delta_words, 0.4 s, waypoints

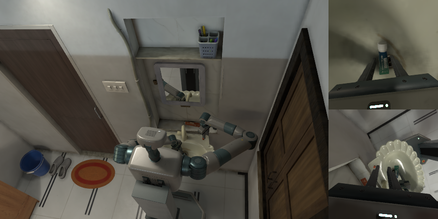R 89 1790 1001, 0 100 0, -71 0 -70, 29. L -146 2121 1003, 17 98 -9, 48 -1 88, 54. Base. Camera 2827, -11 80 58, 99 14 0

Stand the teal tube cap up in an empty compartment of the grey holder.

R right 0 L right 1 down 4 tipaway 0 close 4 B500500500
